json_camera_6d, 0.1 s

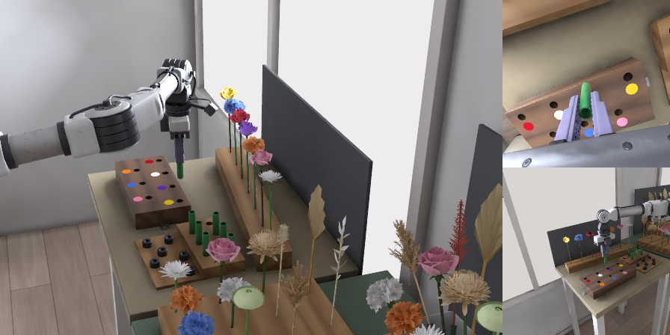R -182 -28 1825, -1 89 45, 16 45 -88, 15. Camera 927, 1 -89 -45
{"arm": {"position": [-0.182, -0.028, 1.825], "rotation": [0.987, -0.066, 0.149, 0.163, 0.445, -0.881], "gripper": 0.015}}

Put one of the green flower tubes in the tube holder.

{"arm": {"position": [-0.207, -0.050, 1.869], "rotation": [0.987, -0.067, 0.148, 0.163, 0.447, -0.880], "gripper": 0.010}}
